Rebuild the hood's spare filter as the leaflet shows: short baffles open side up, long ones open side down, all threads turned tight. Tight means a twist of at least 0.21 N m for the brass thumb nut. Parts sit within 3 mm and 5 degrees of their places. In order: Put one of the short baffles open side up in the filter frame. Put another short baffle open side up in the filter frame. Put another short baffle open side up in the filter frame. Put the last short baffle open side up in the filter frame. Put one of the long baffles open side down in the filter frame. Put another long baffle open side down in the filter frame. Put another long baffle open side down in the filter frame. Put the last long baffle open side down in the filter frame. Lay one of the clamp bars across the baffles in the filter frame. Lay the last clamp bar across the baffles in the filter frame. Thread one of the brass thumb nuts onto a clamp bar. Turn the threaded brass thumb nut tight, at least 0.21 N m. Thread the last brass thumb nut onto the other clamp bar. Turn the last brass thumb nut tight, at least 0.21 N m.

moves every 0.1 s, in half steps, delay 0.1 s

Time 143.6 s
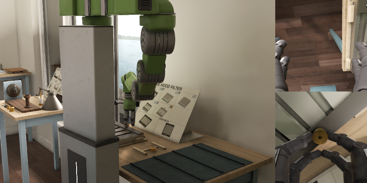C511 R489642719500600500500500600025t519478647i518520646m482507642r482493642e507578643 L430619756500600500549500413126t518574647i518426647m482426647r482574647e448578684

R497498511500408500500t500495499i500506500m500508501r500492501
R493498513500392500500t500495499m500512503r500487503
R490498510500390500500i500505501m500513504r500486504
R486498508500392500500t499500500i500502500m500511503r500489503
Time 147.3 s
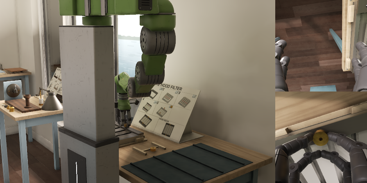C511 R480642718501600500516499401021t518481645i518518646m482505640r482494640e503574644 L430619756500600500549500413126t518574647i518426647m482426647r482574647e448578684

R503496517503620501500t500524490
R507496517501620502500
R511496515500620500500
R514496513502618499500
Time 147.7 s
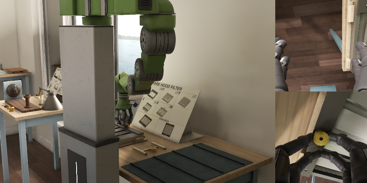C511 R481642721500600500432500427021t518482646i518519646m482505641r482494641e503571647 L430619756500600500549500413126t518574647i518426647m482426647r482574647e448578684

R517496509502618499500
R519496505502620499500
R520496503501620502500
R520496498501620502500
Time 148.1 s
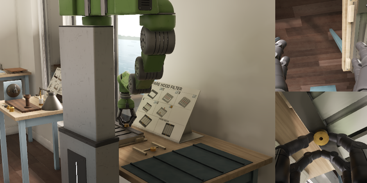C511 R485642723500600500400500506021t519482646i518518646m482505641r482494641e504572648 L430619756500600500549500413126t518574647i518426647m482426647r482574647e448578684

R519496494502620499500
R518496492502620499500
R517498489500618500500
R515496485500620500500
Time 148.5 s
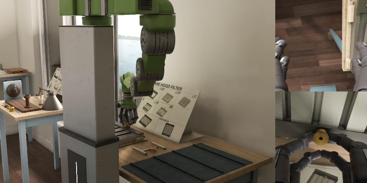C511 R488642721500600500442500582021t519481646i518518646m482505641r482494641e506575646 L430619756500600500549500413126t518574647i518426647m482426647r482574647e448578684

R511496483500620500500
R506498483500612500500
R505496488502570499500
R503496494502526499500
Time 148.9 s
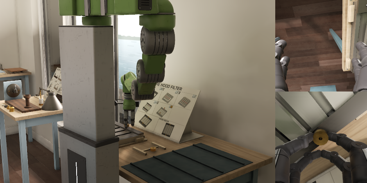C511 R489642718500600500512500599021t519481646i518518646m482505641r482494641e507578642 L430619756500600500549500413126t518574647i518426647m482426647r482574647e448578684

hold
hold
R504498500500492500500t500518492i500473487m500486492r500514492
R505498502500484500500t500506498i500490497m500495498r500505498
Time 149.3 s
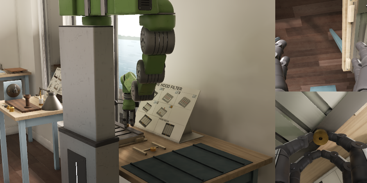C511 R489642718500600500513500599021t519481646i518518646m482505641r482494641e507578642 L430619756500600500549500413126t518574647i518426647m482426647r482574647e448578684

R505496502500478500500t500499500i500501500m500501500r500499500
R504498503500466500500t500499500m500501500r500499500
R502498508500432500500t500499500i500502500m500502500r500499500
R498498513500398500500t500499500i500502500m500502500r500498500
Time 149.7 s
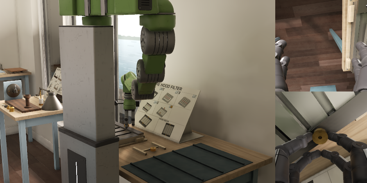C511 R489642719500600500482500598026t519478647i518520646m482507642r482492642e507577644 L430619756500600500549500413126t518574647i518426647m482426647r482574647e448578684

R491498512500384500500t500495500i500506500m500508501r500492501
R487498510500380500500t499495500i500506500m500513503r500488503
R485498506500380500500t499497500i500505500m500514504r500487504
R483496507502382499500i500502500m500511503r500490503
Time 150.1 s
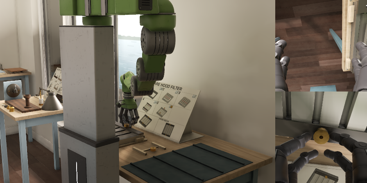C511 R487642722500600500413500549036t518473647i518525647m482518644r482482644e505572647 L430619756500600500549500413126t518574647i518426647m482426647r482574647e448578684

R483498503502382499500t500501500m500507502r500493502
R482498496500380500500m500504501
R482498492500380500500
R483498489500380500500
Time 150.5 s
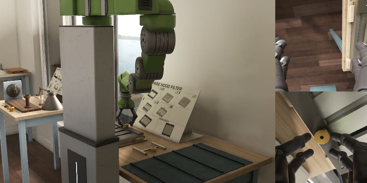C511 R483642723500600500407501463036t518474647i518526647m482524646r482476646e503571648 L430619756500600500549500413126t518574647i518426647m482426647r482574647e448578684

R485498485500382500500
R489500481500380500500r500499500
R492498482500380500500
R496498480500380500500
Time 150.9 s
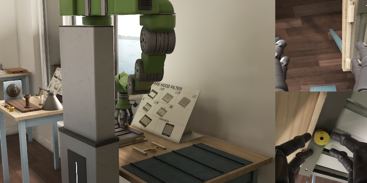C511 R480642720500600500471500404036t518474647i518526647m482525646r482475646e503572646 L430619756500600500549500413126t518574647i518426647m482426647r482574647e448578684

R499498478500382500500
R504500479502382499500e502516483
R508498482502382499500e505516484
R511498483499380498500e505512488
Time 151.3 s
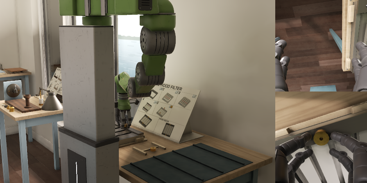C511 R481642716500600501556501417036t518474647i518526647m482525646r482475646e504576641 L430619756500600500549500413126t518574647i518426647m482426647r482574647e448578684

R515498485499380498500e507506492
R517500489499388498500e507502492
R510498492500430500500e503500498
Re500498500
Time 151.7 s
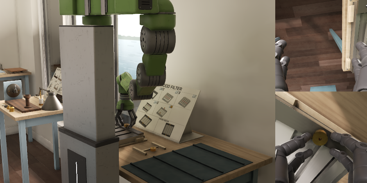C511 R484642714500600500597500477036t518474647i518526647m482525646r482475646e505577639 L430619756500600500548500413126t518574647i518426647m482426647r482574647e448578684

hold
R499498498500500500500
hold
R501498497500502500500t500503500i500497500m500498500r500502500
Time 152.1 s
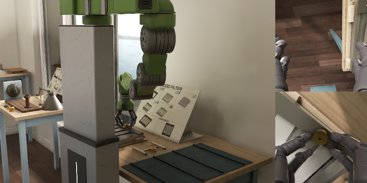C511 R484642714500600500598500479036t518474647i518526647m482525646r482475646e505577640 L430619756500600500549500413126t518574647i518426647m482426647r482574647e448577684

R501500497500508500500t500509500i500492500m500493500r500508500
R498500497500514500500t500507500i500494500m500495500r500506500
R496498497500522500500t500506498i500491498m500491498r500509498
R497498499500534500500t500513494i500481492m500482493r500518493
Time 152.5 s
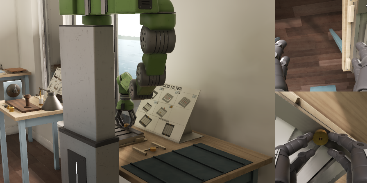C511 R483642714500600500595500469026t518479647i518520647m482519646r482481646e505576640 L430619756500600500549500413126t518574647i518426647m482426647r482574647e448577684

R492500502502566499500t500522489i500470484m500471485r500528485
R488498507502600499500t500523489i500470484m500475486r500525486
R487496510501616502500t500526489i500468484m500481490r500519490
R489496513501620502500
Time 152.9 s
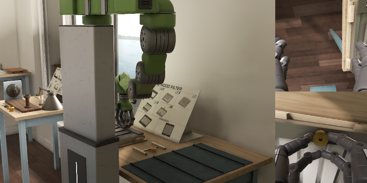C511 R481642716500600500557500418021t518481645i518518645m482505640r482495640e504575642 L430619756500600500549500413126t518574647i518426647m482426647r482574647e448577684

R492496514500620500500
R496496514500620500500t500523490i500467484
R500496516503620501500
R504496516503620501500
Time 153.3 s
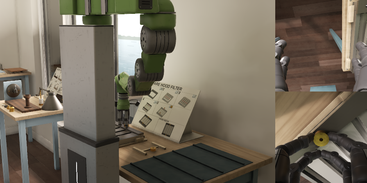C511 R481642720500600500471500404021t518483646i518519646m482505641r482495641e503572645 L430619756500600500549500413126t518574647i518426647m482426647r482574647e448577684

R508496514500620500500
R510496513500620500500i500465482
R513496511503620501500
R517496509503618501500
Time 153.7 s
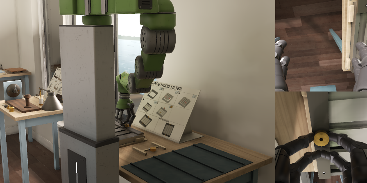C511 R483642722500600500407500463021t519482646i518519646m482505641r482495641e503571648 L430619756500600500549500413126t518574647i518426647m482426647r482574647e448577684

R518496504502618499500
R519496501502620499500
R519496496503620501500
R519496494501620502500
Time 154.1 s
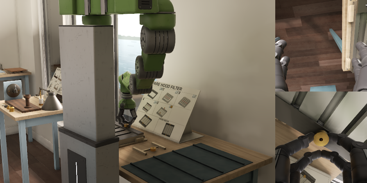C511 R486642722500600500413500549021t519482646i518519646m482505641r482495641e505573647 L430619756500600500549500413126t518574647i518426647m482426647r482574647e448577684

R517496490500618500500
R516498487502620499500
R514496483502620499500
R509496483500612500500
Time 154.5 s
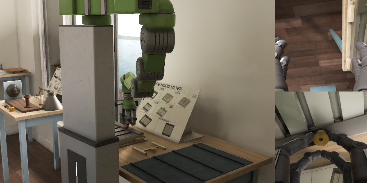C511 R488642719500600500483500599021t519482646i518519646m482505641r482495641e507576643 L430619756500600500549500413126t518574647i518426647m482426647r482574647e448577684

R508498489500570500500
R506498494502526499500
hold
hold
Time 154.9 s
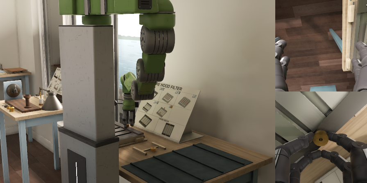C511 R488642718500600500515500599021t519482646i518518646m482505641r482495641e507578642 L430619756500600500549500413126t518574647i518426647m482426647r482574647e448577684

R506498499500492500500t500518492i500474488m500486493r500514493
R507496501500484500500t500506498i500491497m500495498r500505498
R507496501500478500500t500499500i500501500m500501500r500499500
R506498503500466500500t500499500i500501500m500501500r500499500
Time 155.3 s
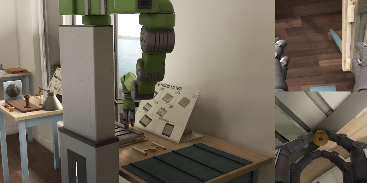C511 R488642718500600500505500600024t519480647i518519646m482506641r482494642e507577643 L430619756500600500549500413126t518574647i518426647m482426647r482574647e448577684

R505498509502436499500t500499500i500501500m500501500r500499500
R501498511502406499500t500499500i500502500m500502500r500498500
R495498512500394500500t499496499i500505500m500508501r500492501e495488519
R491498512500392500500t499496500i500506500m500513503r500488503
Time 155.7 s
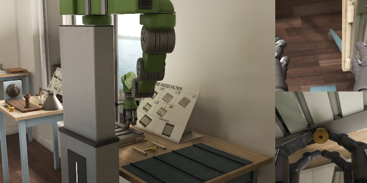C511 R489642721500600500447500585029t519477647i518522646m482509642r482491642e506575645 L431619756500600500549500413126t518574647i518426647m482426647r482574647e448578684

R487498510500390500500i500504500m500514504r500487504
R485496506502390499500i500501500m500511503r500489503
R485498502502390499500m500507502r500493502
R486498499500392500500
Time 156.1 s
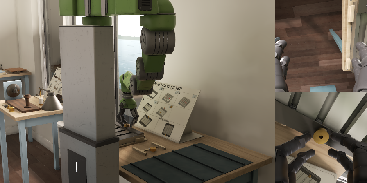C511 R486642723500600501402500519035t518474647i518525646m482523645r482477646e505572648 L430619756500600500549500413126t518574647i518426647m482426647r482574647e448578684

R484496495500392500500r500498501
R483498491500390500500m500502501r500498501
R484500488501390497500
R487498489502392499500
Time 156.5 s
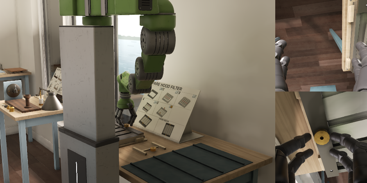C511 R482642722500600500419500441035t518474647i518525646m482525647r482475647e503571648 L430619756500600500549500413126t518574647i518426647m482426647r482574647e448578684

R489498485500392500500
R492498482500390500500
R496498480500390500500
R500500479500392500500
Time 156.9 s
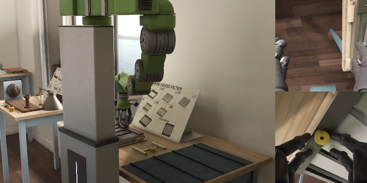C511 R480642719500600500488500401035t518474647i518525646m482526647r482475647e503573645 L430619756500600500549500413126t518574647i518426647m482426647r482574647e448578684

R503500480499392498500
R505498481499390498500
R506498483500390500500
R510498485500390500500
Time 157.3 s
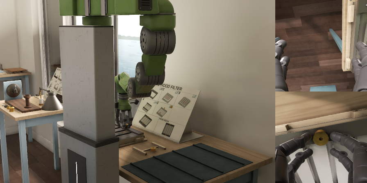C511 R481642716500600500564500423035t518474647i518525646m482526647r482475647e504575642 L430619756500600500549500413126t518574647i518426647m482426647r482574647e448578684

R514498488500392500500
R516498491500398500500
R510500494500436500500
R504500495500476500500
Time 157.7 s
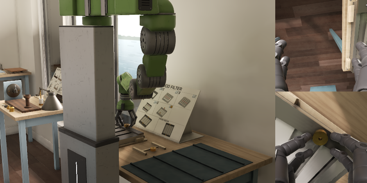C511 R484642714500600500598500480035t518474647i518525646m482526647r482475647e505576640 L430619756500600500549500413126t518574647i518426647m482426647r482574647e448578684

hold
R499498498
hold
R501498497502502499500t500503500i500498500m500497500r500503500
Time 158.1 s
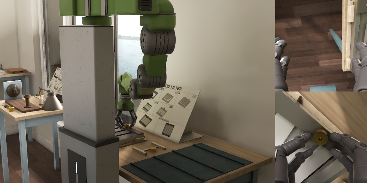C511 R484642714500600500598500482035t518474647i518525646m482526647r482475647e505576640 L430619756500600500549500413126t518574647i518426647m482426647r482574647e448578684

R500498496500508500500t500509500i500492500m500491500r500509500
R498498497500514500500t500507500i500495500m500494500r500506500
R497498499500522500500t500507498i500491498m500490497r500510497
R495500498500534500500t500514493i500481492m500481491r500519491
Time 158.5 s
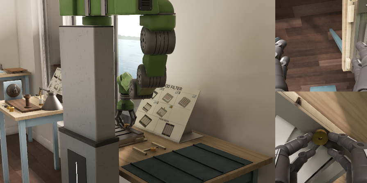C511 R483642714500600500596500472025t518479647i518520646m482519646r482482646e505576640 L430619756500600500549500413126t518574647i518426647m482426647r482574647e448578684

R491498500500566500500t500522489i500470485m500471484r500530484
R488498507502600499500t500516493i500478490m500483492r500517492
R488496511503616501500t501512495i500484494m500496499r500504499
R489496513503620501500t501514495i500480492m500494498r500506498
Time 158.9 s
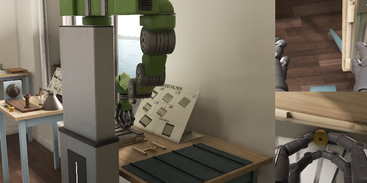C511 R481642716500600500560500420021t518481646i518518645m482506641r482494641e504575642 L430619756500600500549500413126t518574647i518426647m482426647r482574647e448578684

R493496516501620502500t501516493i500477489m500490495r500510495
R498496517501620502500t500519492i500473487m500486493r500514493
R503496517500620500500t500521490i500470485m500484491r500516491
R507496517500618500500
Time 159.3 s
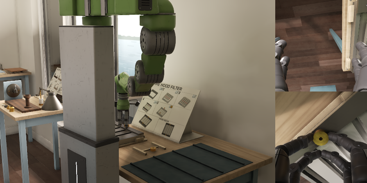C511 R480642719500600500474500403021t518482645i518518645m482506641r482495641e503573646 L430619756500600500549500413126t518574647i518426647m482426647r482574647e448578684

R511496515502618499500
R514496513502620499500t500520491
R517496511502620499500
R518496508503618501500
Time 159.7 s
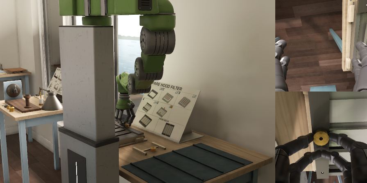C511 R483642722500600500409500460021t518482645i518519645m482506641r482495641e503571648 L430619756500600500549500413126t518574647i518426647m482426647r482574647e448578684

R520496503503620501500
R521496500500620500500
R520496496500620500500
R518496492502618499500
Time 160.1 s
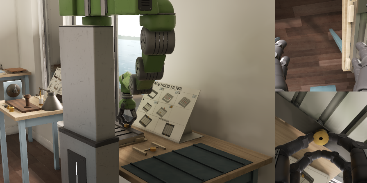C511 R486642722500600500411500546021t518482645i518518645m482506641r482495641e505573647 L430619756500600500549500413126t518574647i518426647m482426647r482574647e448578684

R517496489502618499500
R515496485500620500500
R511496483500620500500
R506496483500612500500
